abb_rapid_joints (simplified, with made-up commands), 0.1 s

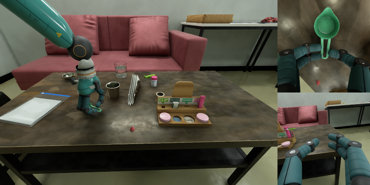R joints 2 42 -7 101 46 29 80, 451 -370 96, 99 16 -1, 16 -99 -3, 21, tips 0 -20 146, 12 18 147, -12 18 146. L joints 113 66 -121 97 -93 41 47, 495 281 27, -1 0 -100, 99 -16 -1, 13, tips 0 18 130, 12 -12 131, -12 -12 131. Torso joints 277. Base. Head 14 32. Camera 172 21 339, 83 20 -52, 24 -97 0
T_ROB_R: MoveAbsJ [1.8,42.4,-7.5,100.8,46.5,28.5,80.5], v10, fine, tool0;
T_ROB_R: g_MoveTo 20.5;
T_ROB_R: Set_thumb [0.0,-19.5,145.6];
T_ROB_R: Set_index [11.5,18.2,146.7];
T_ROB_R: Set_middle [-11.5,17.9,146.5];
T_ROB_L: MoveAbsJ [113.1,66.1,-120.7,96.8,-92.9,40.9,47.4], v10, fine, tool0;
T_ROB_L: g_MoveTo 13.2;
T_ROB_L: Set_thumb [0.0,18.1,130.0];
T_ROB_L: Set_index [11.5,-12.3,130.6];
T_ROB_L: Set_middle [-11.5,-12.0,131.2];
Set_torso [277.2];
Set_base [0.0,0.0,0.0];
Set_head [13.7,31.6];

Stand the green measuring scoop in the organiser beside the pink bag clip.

T_ROB_R: g_MoveTo 20.1;
T_ROB_R: Set_thumb [0.0,-19.2,145.6];
T_ROB_R: Set_index [11.5,18.1,146.7];
T_ROB_R: Set_middle [-11.5,17.7,146.4];
T_ROB_L: MoveAbsJ [115.2,68.2,-120.3,99.2,-92.3,42.9,47.2], v150, fine, tool0;
T_ROB_L: g_MoveTo 0.0;
T_ROB_L: Set_thumb [0.0,13.9,128.0];
T_ROB_L: Set_index [11.5,-10.3,129.6];
T_ROB_L: Set_middle [-11.5,-7.8,129.4];
Set_base [0.0,0.1,0.0];
